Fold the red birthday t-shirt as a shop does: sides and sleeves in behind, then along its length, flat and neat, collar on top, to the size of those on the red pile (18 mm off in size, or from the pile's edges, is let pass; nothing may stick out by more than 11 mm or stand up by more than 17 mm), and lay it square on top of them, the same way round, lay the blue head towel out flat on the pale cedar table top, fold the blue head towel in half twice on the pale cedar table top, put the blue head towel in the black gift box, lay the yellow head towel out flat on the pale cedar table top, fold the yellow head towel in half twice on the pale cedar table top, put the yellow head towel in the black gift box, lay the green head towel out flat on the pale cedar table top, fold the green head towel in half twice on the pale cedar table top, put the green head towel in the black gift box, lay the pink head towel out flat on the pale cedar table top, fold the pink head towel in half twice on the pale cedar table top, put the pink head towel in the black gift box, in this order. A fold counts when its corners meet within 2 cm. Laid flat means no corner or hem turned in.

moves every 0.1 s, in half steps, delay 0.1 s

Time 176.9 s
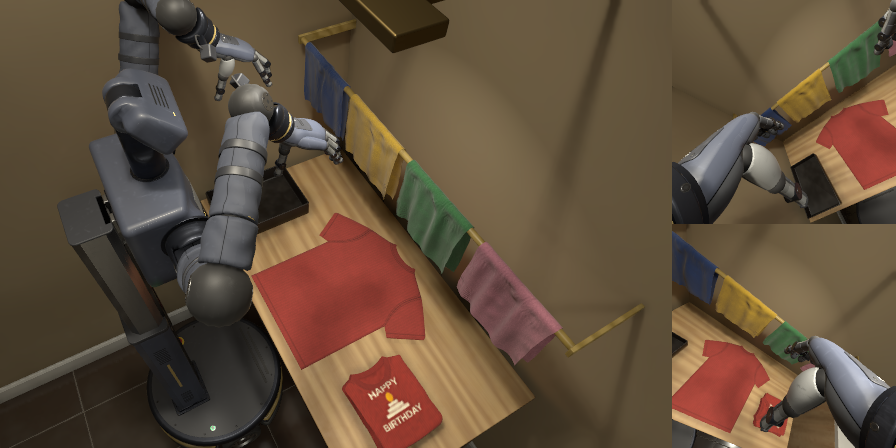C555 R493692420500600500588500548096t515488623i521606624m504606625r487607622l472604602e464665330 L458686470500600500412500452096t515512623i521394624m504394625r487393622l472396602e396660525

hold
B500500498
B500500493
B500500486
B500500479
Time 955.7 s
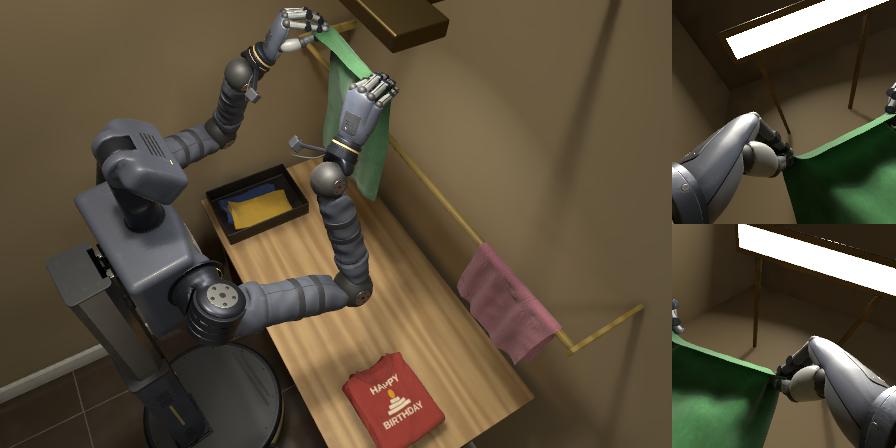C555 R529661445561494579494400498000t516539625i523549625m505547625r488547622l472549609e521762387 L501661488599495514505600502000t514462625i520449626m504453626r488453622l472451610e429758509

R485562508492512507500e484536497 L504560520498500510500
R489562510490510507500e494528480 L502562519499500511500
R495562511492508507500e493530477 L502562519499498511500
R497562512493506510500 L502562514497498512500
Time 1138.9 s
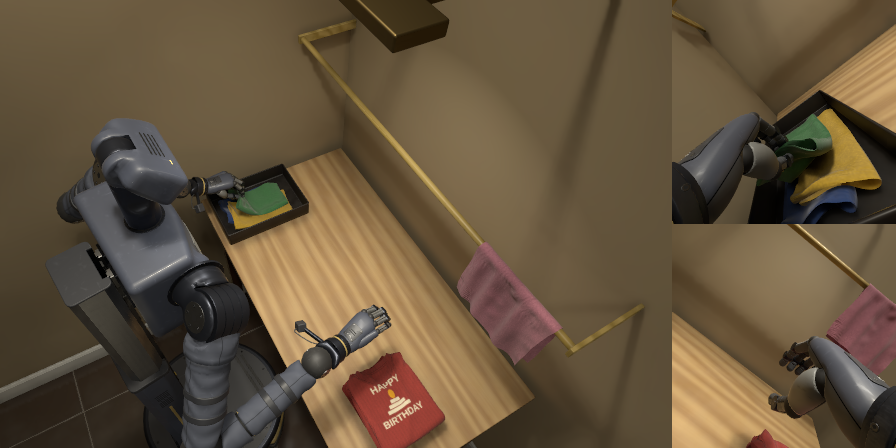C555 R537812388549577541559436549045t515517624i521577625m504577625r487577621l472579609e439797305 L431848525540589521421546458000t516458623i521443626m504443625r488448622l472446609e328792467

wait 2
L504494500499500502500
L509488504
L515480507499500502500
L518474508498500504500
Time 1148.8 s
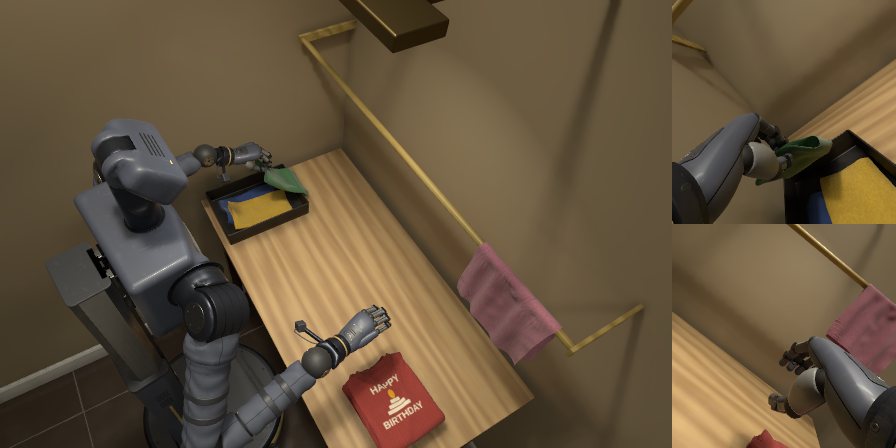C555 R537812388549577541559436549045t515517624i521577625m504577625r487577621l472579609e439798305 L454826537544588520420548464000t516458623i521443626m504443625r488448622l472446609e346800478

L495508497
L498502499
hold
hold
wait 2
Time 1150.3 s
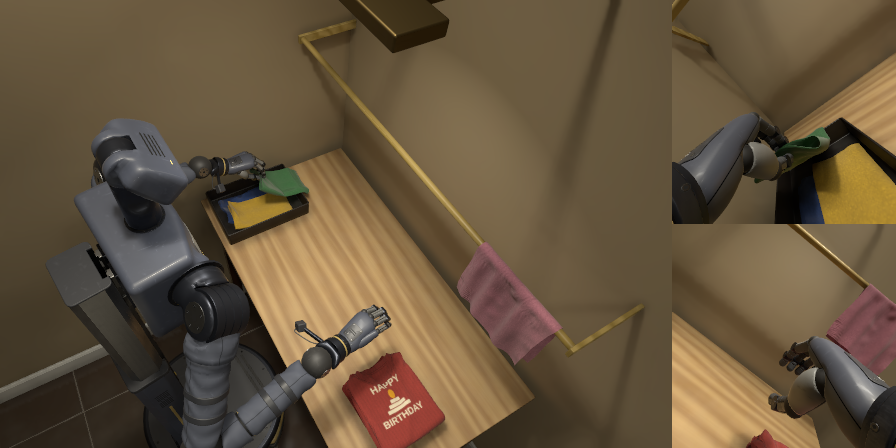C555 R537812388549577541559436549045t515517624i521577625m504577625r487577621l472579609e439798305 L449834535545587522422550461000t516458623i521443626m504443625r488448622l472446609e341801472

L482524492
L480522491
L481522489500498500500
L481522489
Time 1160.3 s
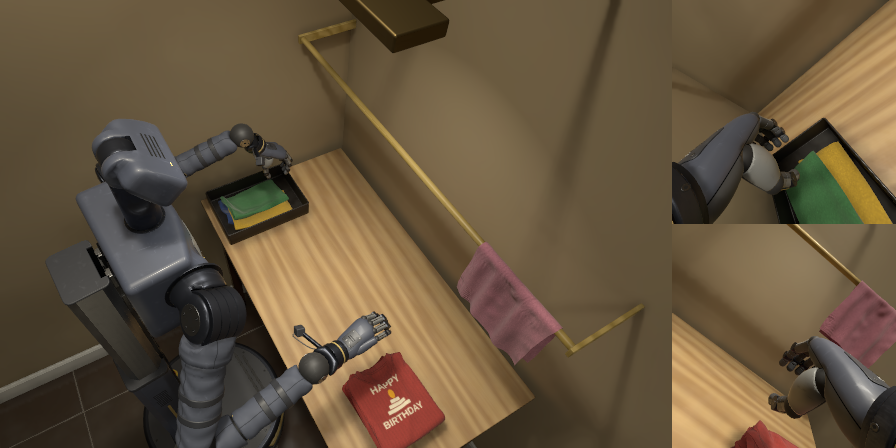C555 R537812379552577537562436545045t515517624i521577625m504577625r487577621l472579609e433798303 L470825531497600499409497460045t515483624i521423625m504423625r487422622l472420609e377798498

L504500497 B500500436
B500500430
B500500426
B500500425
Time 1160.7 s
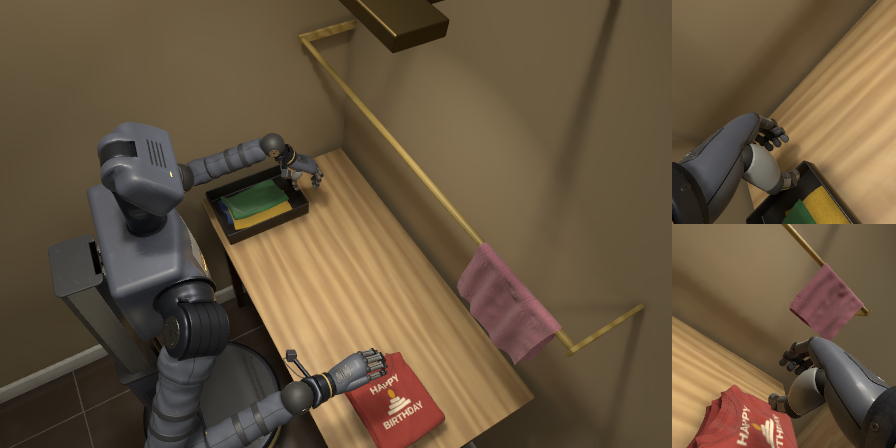C555 R531812352559577526570436532045t515517624i521577625m504577625r487577621l472579609e414797298 L497825514497600499402497480045t515483624i521423625m504423625r487422622l472420609e399798501

R501500498 L501500498 B500500426
B500500431
B500500439
R499500502 L499500502 B500500449
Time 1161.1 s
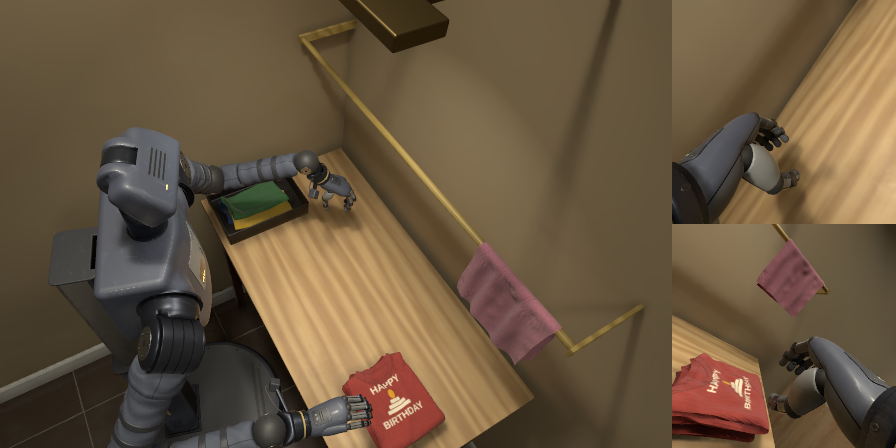C555 R521812325563577514575436517045t515517624i521577625m504577625r487577621l472579609e395797297 L521825491496600500400496500045t515483624i521423625m504423625r487422622l472420609e422798499

L498500504 B500500461
B500500474
R501500503 L496500503 B501500488
R501500503 L496500503 B508500498
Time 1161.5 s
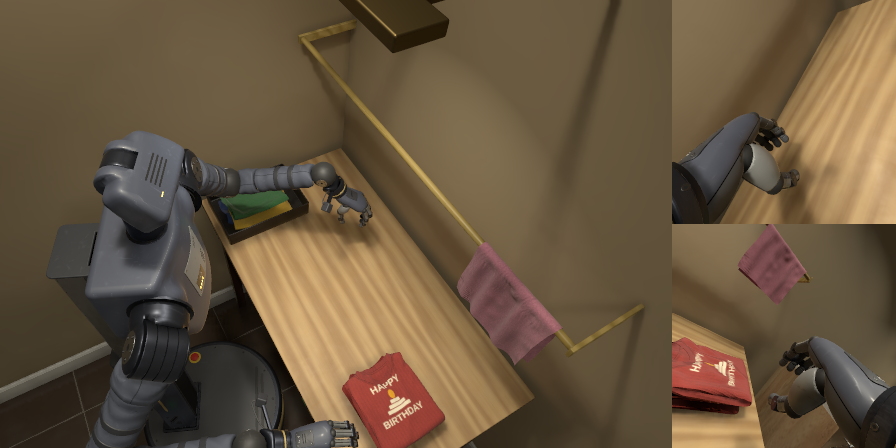C555 R515812316564577508576436510045t515517624i521577625m504577625r487577621l472579609e387797298 L529825481497600500400496509045t515483624i521423625m504423625r487422622l472420609e431798497

B522500502
B537500501
R513504501 B548500500
B553500500
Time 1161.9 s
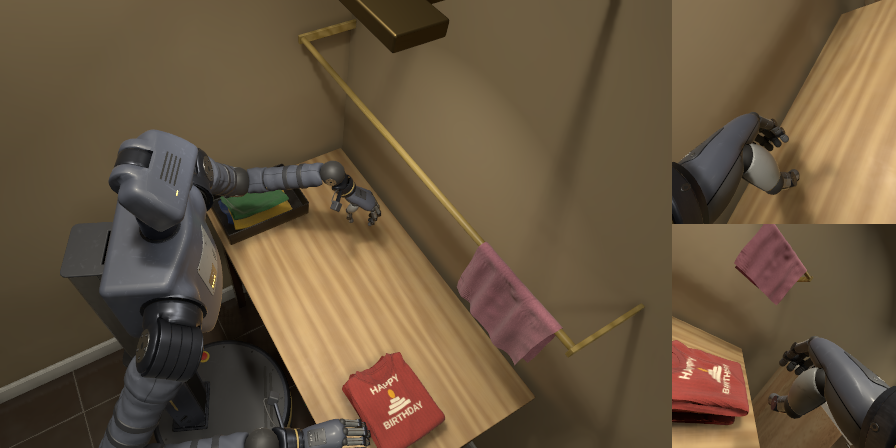C555 R528812318564576508576436511045t515517624i521577625m504577625r487577621l472579609e401798300 L542825483497600500400497509045t515483624i521423625m504423625r487422622l472420609e444798498

B550500500
B541500500
B526500501
hold
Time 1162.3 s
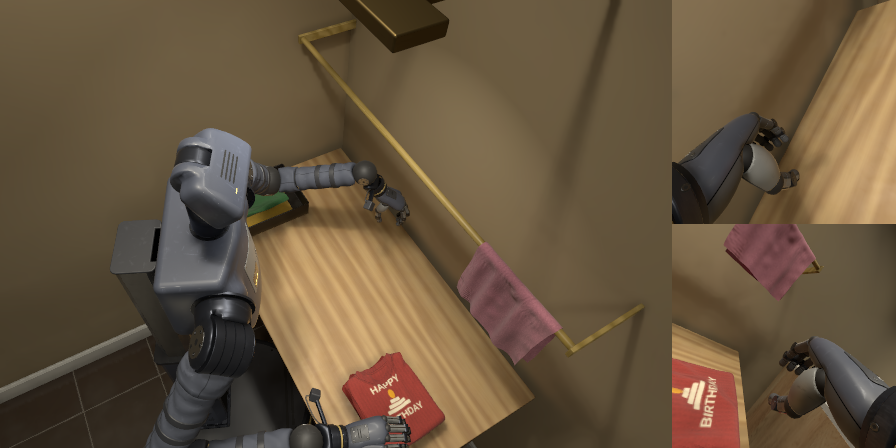C555 R548813319563577508576436511045t515517624i521577625m504577625r487577621l472579609e419798301 L561826484496600500400496509045t515483624i521423625m504423625r487422622l472420609e462798500

hold
hold
hold
hold
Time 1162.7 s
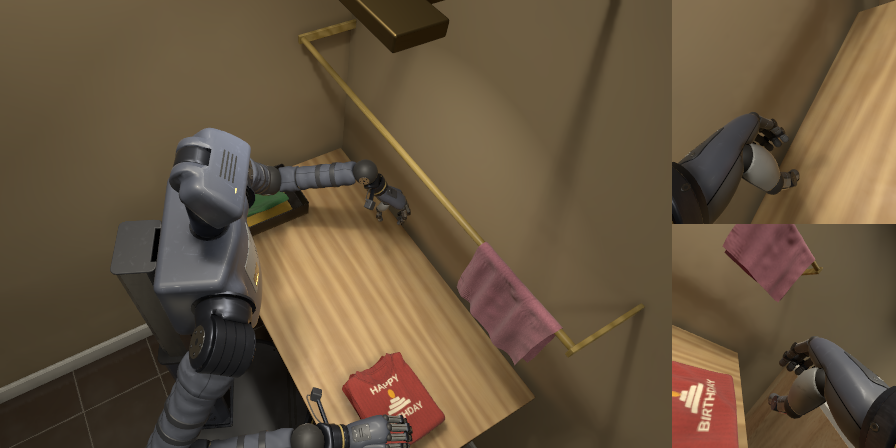C555 R546812319564577508576436511045t515517624i521577625m504577625r487577621l472579609e419798301 L559825484497600500400497508045t515483624i521423625m504423625r487422622l472420609e462798500

R510500502501498498500 L502500492500500496500
R509494504501498494500 L495492482500500491500
R510488507501496487500 L488486470499498484500
R515486509503496484500 L487482461498498477500
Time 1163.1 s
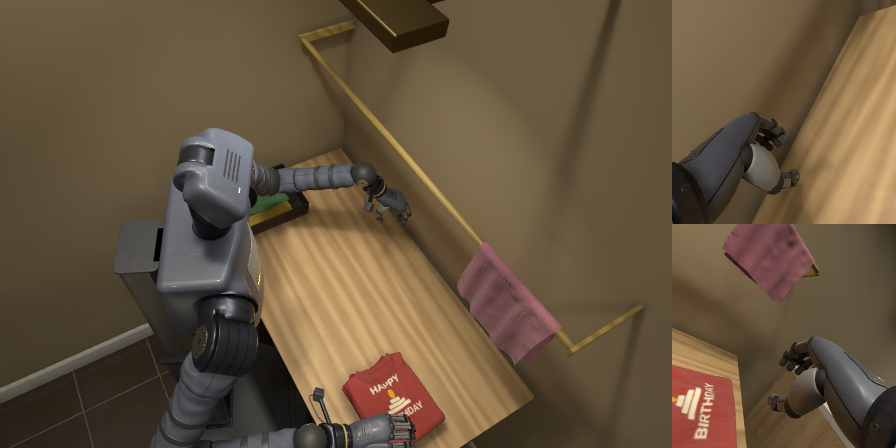C555 R548811320566575509574433511045t515517624i521577625m504577625r487577621l472579609e420798300 L559824482501600500400501508045t515483624i521423625m504423625r487422622l472420609e460799499

R524484511505494480500 L488480450498498471500
R527482513506492478500 L488478441499498469500
R527482513507492477500 L487476439497498468500
R527482513505492476500 L487476439496498465500
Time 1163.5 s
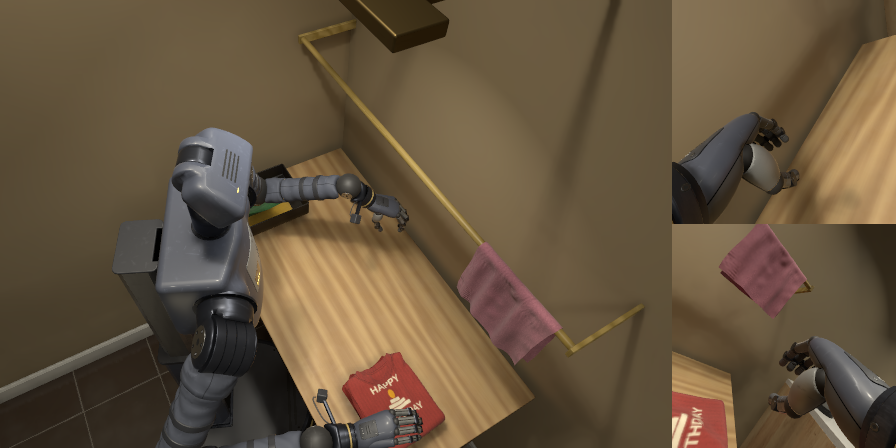C555 R554807323577562516561421512045t515517624i521577625m504577625r487577621l472579609e425797295 L557819469525597499404525506045t515483624i521423625m504423625r487422622l472420609e448805492

R527482513505492476500 L486476440498498466500
R527480513505492476500 L488476439498498466500
R526482514506492478500 L490476440498496466500
R527484513506492478500 L493478439498496466500
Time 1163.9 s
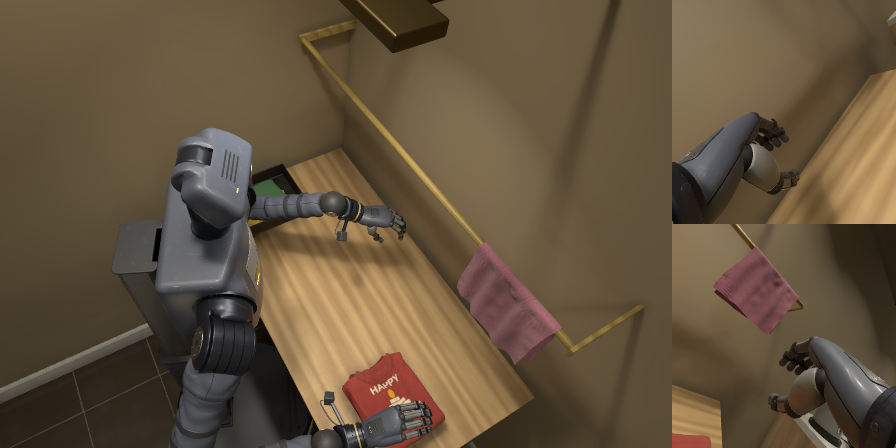C555 R560802326585547523545412512045t515517624i521577625m504577625r487577621l472579609e433797290 L555813456549587498413549504045t515483624i521423625m504423625r487422622l472420609e438811478

R525484512506492478500 L491478439500498467500
R524484511506492478500 L491476439501498465500e457510422
R523482513505492480500 L491476439501498465500e460506424
R521484512504494482500 L494478442499498469500e466502422
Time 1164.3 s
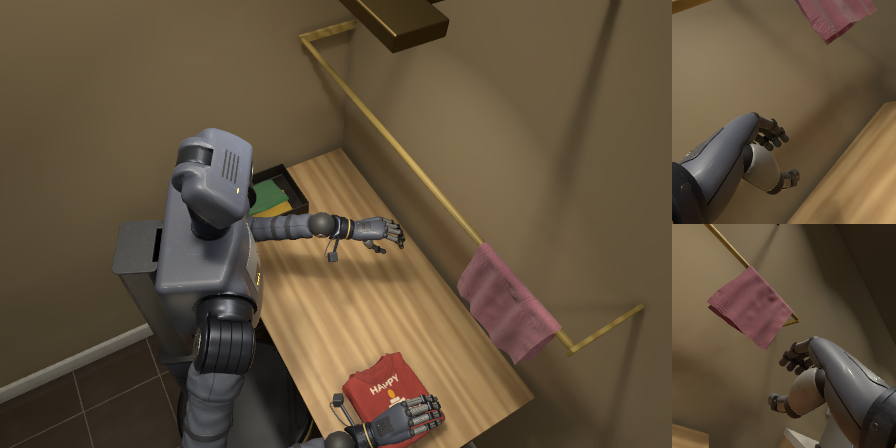C555 R565799329590533529532406511045t515517624i521577625m504577625r487577621l472579609e439797288 L555808445567574499426567503045t515483624i521423625m504423625r487422622l472420609e431814465

R515490507503496488500 L497488463499498479500e482500467
R505498503 L500496487e502498525
L500500500e513496561
L501500503e518492570
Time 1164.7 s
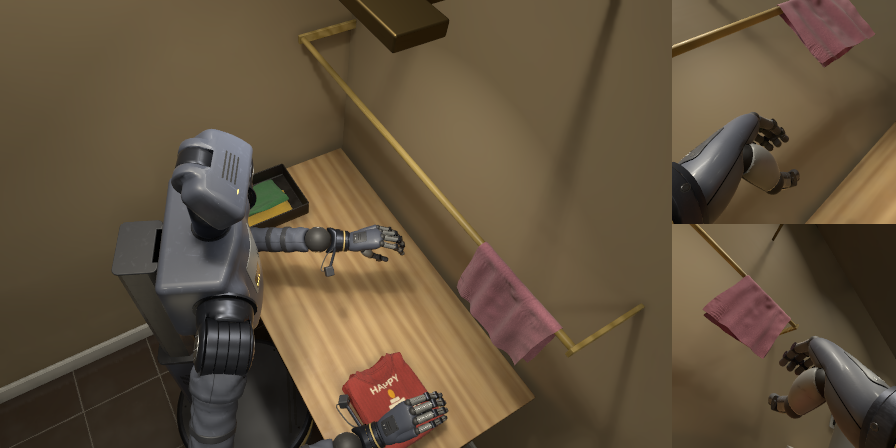C555 R568797330591526532525404510045t515517624i521577625m504577625r487577621l472579609e444797287 L554806438576565500435576502045t515483624i521423625m504423625r487422622l472420609e428813462

Le523490573
Le528488577
Le532482579
Rl500501500 Le538476579
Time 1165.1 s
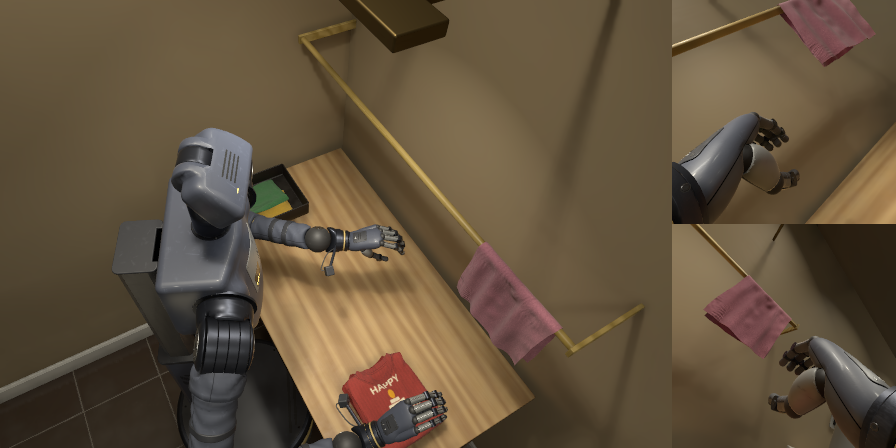C555 R568797330591527532525404510045t515517624i521577625m504577625r487577621l472579609e444797287 L555806438576565500435576502045t515483624i521423625m504423625r487422622l472420609e432812474

R505494504503498495500 L498494486500500491500e522490534
R515490509504496486500 L496484461501500478500e491514458
R522486510505494480500 L497478441501498470500e471528405
R523484507506492478500 L499476436500496467500e478524406
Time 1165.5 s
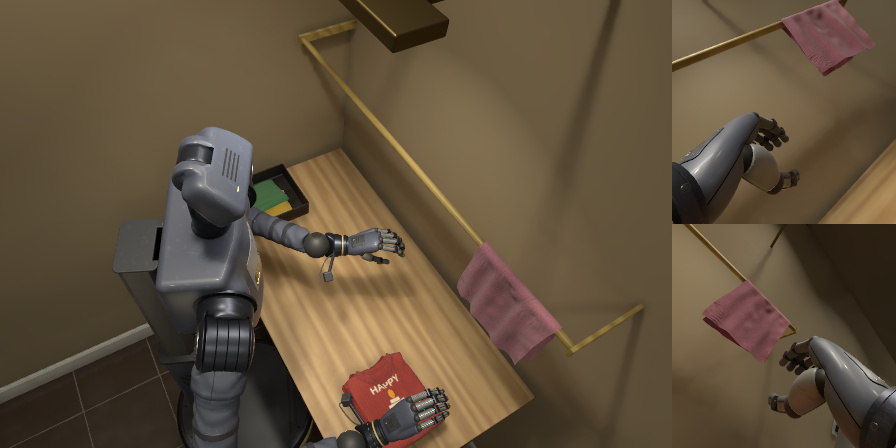C555 R570794332592518535516402508045t515517624i521577625m504577625r487577621l472580609e449798288 L554802431584554501446584501045t515483624i521423625m504423625r487422622l472420609e433812473

R523486508507492481500 L503480437500496467500e502514439
R525486514507492481500t500499500r500501500 L506480441501498465500
R525488518506492478500 L510480445501498465500
R524488515506492478500 L512480446501498465500
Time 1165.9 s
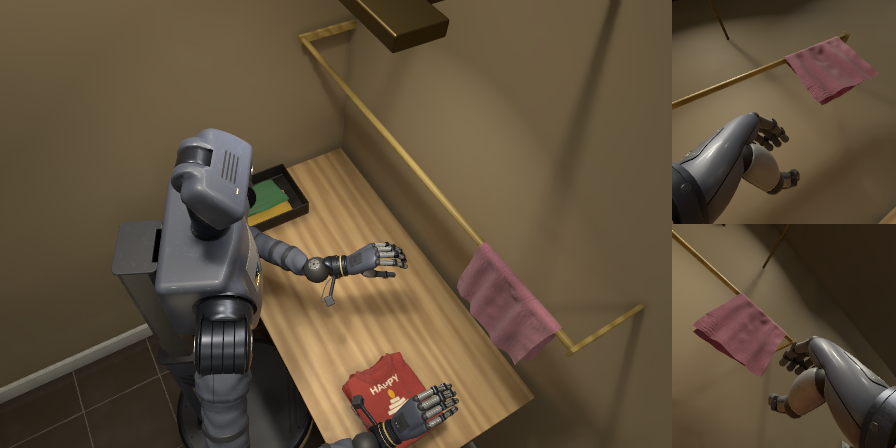C555 R575791334591504540503400504046t515516624i521577625m504577625r487578621l472580609e456800289 L555798420594535503465594501045t515483624i521423625m504423625r487422622l472420609e435814465

R525490512508492482500 L515480445503498466500
R526490510508492482500 L517482444503498466500t500501500
R525490512509492480500 L518482447503498466500
R525490514509492480500i500501500m500501500 L519484449503498466500
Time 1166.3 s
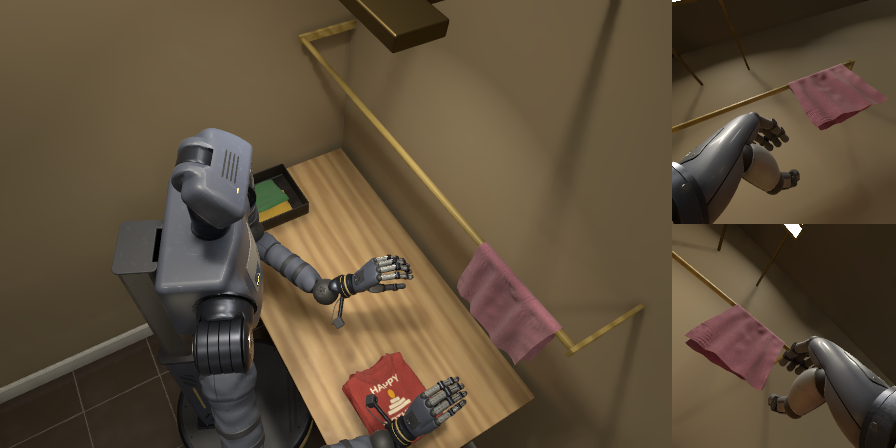C555 R580788337588486546486401497046t515516624i521577625m504577625r487578621l472580609e470802295 L559792407600507505493600502046t515484624i521423625m504423625r487422622l472420609e452815461

R525490514511492481500 L519484449503498466500
R525490512511492481500 L520484448503498466500i500499500m500499500r500499500l500499500
R527492513509492480500 L522486448503498466500
R527492513508490482500 L522486448504498467500e581478458
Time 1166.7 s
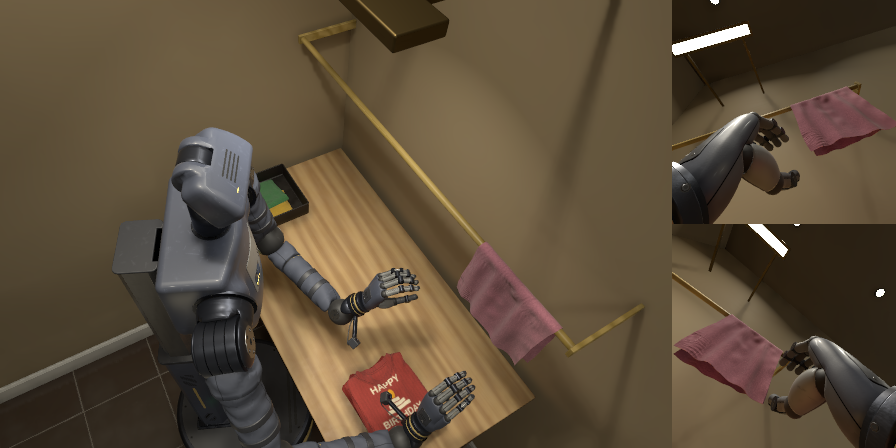C555 R586786340582470549472405488047t515516624i521578625m504578625r487578621l472580609e482803303 L564788396598481507519598504047t515484624i521422625m504422625r487422622l472420609e468813453

R525492512508492482500 L522488453503498470500e581472463
R521494512508494484500 L520490461503498475500e574470464
R515496511505494489500 L516492470503500479500e559472468
R510496507503496493500 L512492479502500486500e542478476
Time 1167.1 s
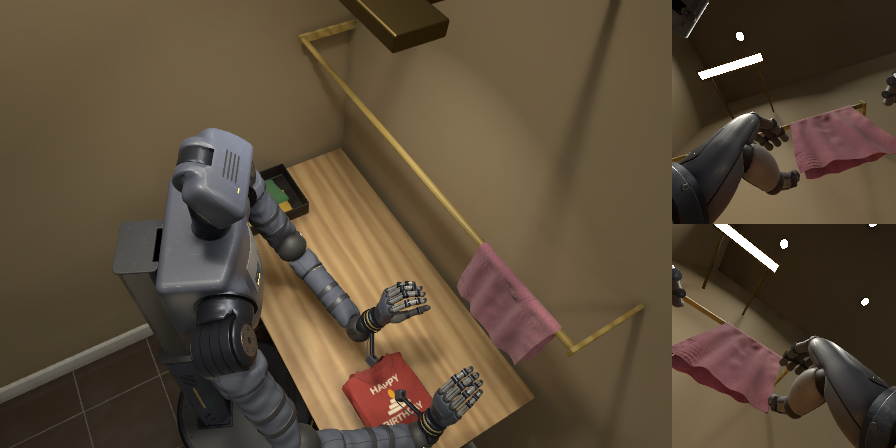C555 R590784343575458552462410481047t515516624i521578625m504578625r487578621l472580609e493801310 L568785387592461507538592507047t515484624i521422625m504422625r487421622l472420609e483807445

R505496503503498495500 L506496487500500491500e525486485
L501498494
hold
R499500502
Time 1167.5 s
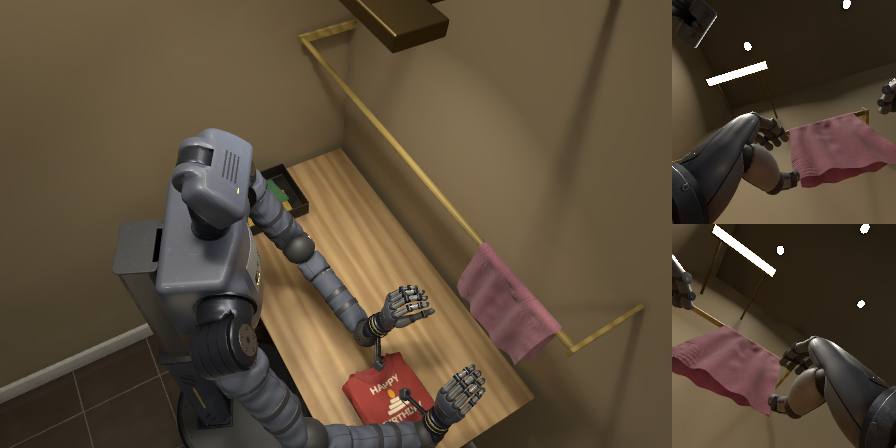C555 R591783343573455552460411479047t515516624i521578625m504578625r487578621l472580609e496801312 L569784385590457507542590507047t515484624i521422625m504422625r487421622l472420609e487805443

hold
R502500501 L504500500
R508502502 L509496500e511494501
R514502504 L514494498e519488502
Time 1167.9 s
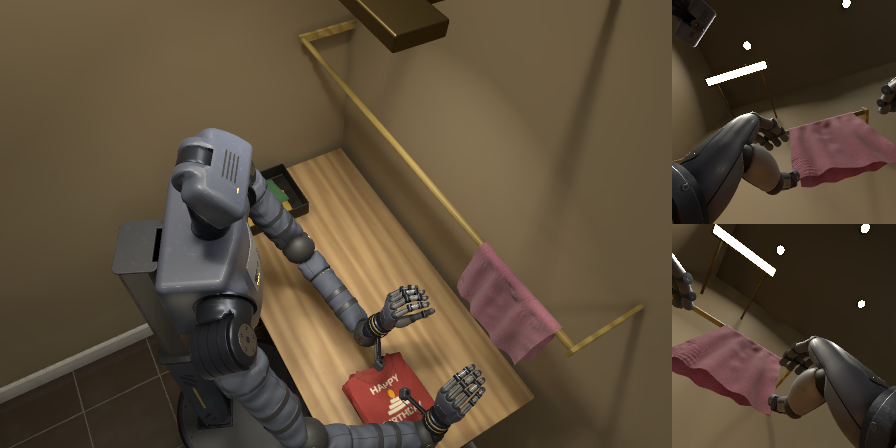C555 R591784343573455552460411479047t515516624i521578625m504578625r487578621l472580609e496801312 L569784385590458508542591507047t515484624i521422625m504422625r487421622l472420609e488805443

R519502507m500499500 L521492499m500501500e522486499
R524502509502500501500 L527490499e526482497
R529502514 L530488501i500501500r500501500l500501500e532478497
R531502514i500499500 L531490504e533476500
